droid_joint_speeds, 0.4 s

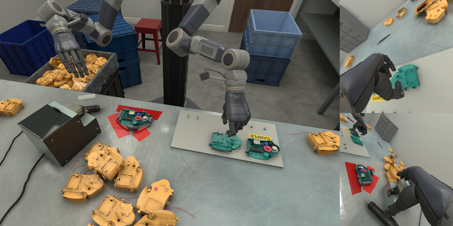R joints 55 34 -37 98 68 -84 -43, 513 -240 193, 24 24 -94, 66 67 34, 96, tips 15 -12 123, 21 106 124, 4 106 125, -13 107 122, -28 104 102. L joints -30 48 73 85 -27 -66 -30, 579 316 72, 1 -1 -100, -96 -29 -1, 18, tips 17 -24 107, 17 -70 108, 6 -44 74, -10 -40 66, -21 -39 60. Torso joints 565. Base. Camera 1067 217 611, -69 -15 -71, -22 98 0

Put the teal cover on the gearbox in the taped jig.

[0.00, -0.01, 0.00, 0.00, 0.00, 0.00, -0.01, 0.00, 0.000, 0.000, 0.000, 0.000, 0.000, 0.000, 0.000, 0.000, 0.000, 0.000, 0.000, 0.000, 0.000, 0.000, 0.000, 0.14, 0.07, 0.05, -0.19, -0.27, 0.21, 0.30, 0.81, 0.000, 0.000, 0.000, 0.000, 0.000, 0.000, 0.000, 0.000, 0.000, 0.000, 0.000, 0.000, 0.000, 0.000, 0.000, 0.003, 0.000, 0.000, 0.000]
